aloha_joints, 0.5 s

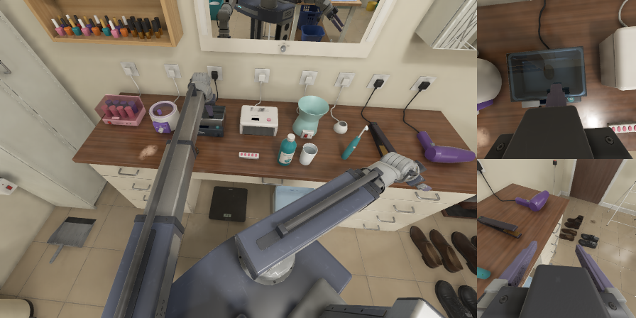R joints 101 3 9 -20 -38 25, -113 -750 210, -36 -73 -59, -90 44 0, 80. L joints -42 200 223 1 -73 -3, 706 -437 123, 21 -21 -96, -71 -71 0, 0. Torso joints 641. Camera 16 -49 802, 45 -37 -81, -64 -77 0
[-0.741, 0.200, 0.223, 0.017, -1.271, -0.046, 0.00, 1.762, 0.003, 0.009, -0.345, -0.672, 0.432, 1.00, 0.641]

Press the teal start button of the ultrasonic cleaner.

[-0.741, 0.205, 0.228, 0.018, -1.316, -0.045, 0.00, 1.762, 0.003, 0.009, -0.345, -0.672, 0.432, 1.00, 0.641]
